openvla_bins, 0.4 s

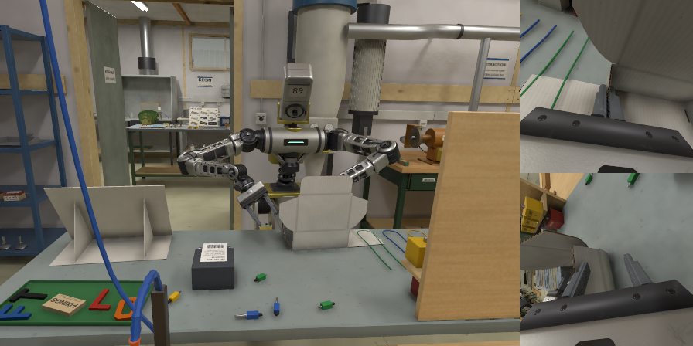R 25 159 1136, 54 78 -32, -82 57 2, 62. L 318 219 1186, 11 74 -67, -99 1 -15, 3. Base. Camera 550, 2 -97 -25

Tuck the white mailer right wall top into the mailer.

141 124 129 128 128 128 144 128 128 128 126 128 127 7 128 128 128
